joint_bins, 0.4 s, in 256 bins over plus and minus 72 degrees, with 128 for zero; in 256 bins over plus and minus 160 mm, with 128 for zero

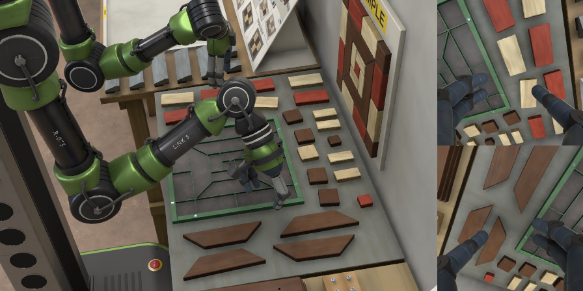R joints -9 0 121 -37 -101 -127, 463 -225 137, -1 0 -100, -54 84 1, 57, tips 0 -38 145, 12 36 147, -12 36 147. L joints -15 -3 124 -42 -107 -118, 435 199 138, 1 0 -100, 42 91 0, 57, tips 0 37 146, 12 -36 146, -12 -36 146. Torso joints 649. Base. Camera 323 -1066 1107, 5 72 -69, 99 -14 -8

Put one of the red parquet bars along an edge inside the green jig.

128 143 93 153 168 95 115 128 128 128 128 128 128 128 128 128 122 106 132 126 123 169 115 128 128 128 128 128 128 128 128 128 128 128 128 128
